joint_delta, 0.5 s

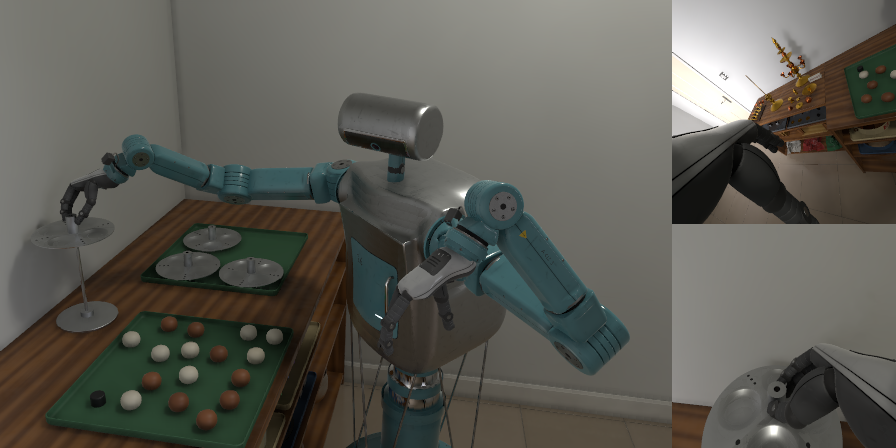R joints 87 44 -41 65 41 -73 73, 735 -437 279, 48 34 -81, 58 -81 0, 18, tips 15 32 124, 21 66 125, 4 63 125. L joints 1 82 65 121 94 -107 25, 358 440 345, 0 0 -100, -100 0 0, 96, tips 15 12 123, 21 -106 124, 4 -106 125. Torso joints 223. Base. Camera 856 1058 841, -46 -80 -38, -87 49 2

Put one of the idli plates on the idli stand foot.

R463520477545477518573485t502518494i500490497m500490496 L500499500500500500499500 B500500500
